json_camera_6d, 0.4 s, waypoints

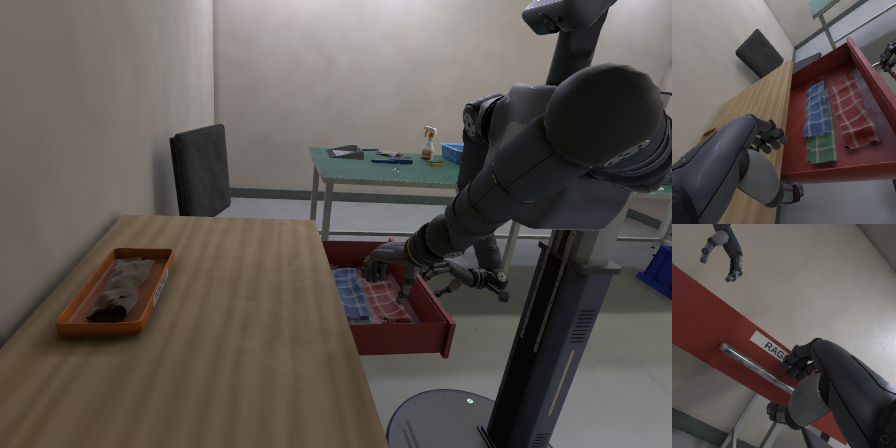R 274 184 1185, -88 47 3, -44 -80 -40, 45, tips 15 17 124, 21 77 125, 4 77 125, -13 78 122, -27 79 109. L 112 131 841, -18 85 49, 49 51 -71, 58, tips 15 -10 124, 21 -83 125, 4 -83 125, -13 -84 121, -28 -86 109. Base. Camera 1279, 9 -93 -36
{"right": {"position": [0.274, 0.184, 1.185], "rotation": [0.163, 0.368, -0.915, -0.441, -0.803, -0.402], "gripper": 0.045, "thumb": [0.015, 0.017, 0.124], "index": [0.021, 0.077, 0.125], "middle": [0.004, 0.077, 0.125], "ring": [-0.013, 0.078, 0.122], "little": [-0.027, 0.079, 0.109]}, "left": {"position": [0.112, 0.131, 0.841], "rotation": [0.852, -0.116, 0.511, 0.493, 0.507, -0.707], "gripper": 0.058, "thumb": [0.015, -0.010, 0.124], "index": [0.021, -0.083, 0.125], "middle": [0.004, -0.083, 0.125], "ring": [-0.013, -0.084, 0.121], "little": [-0.028, -0.086, 0.109]}, "base": [0.000, 0.000, 0.000]}

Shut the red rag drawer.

{"right": {"position": [0.263, 0.187, 1.184], "rotation": [0.164, 0.367, -0.916, -0.442, -0.802, -0.401], "gripper": 0.045, "thumb": [0.015, 0.017, 0.124], "index": [0.021, 0.077, 0.125], "middle": [0.004, 0.077, 0.125], "ring": [-0.013, 0.078, 0.122], "little": [-0.027, 0.079, 0.109]}, "left": {"position": [0.112, 0.131, 0.841], "rotation": [0.852, -0.116, 0.511, 0.493, 0.507, -0.707], "gripper": 0.057, "thumb": [0.015, -0.010, 0.124], "index": [0.021, -0.083, 0.125], "middle": [0.004, -0.083, 0.125], "ring": [-0.012, -0.083, 0.122], "little": [-0.028, -0.086, 0.109]}, "base": [0.000, 0.000, 0.000]}
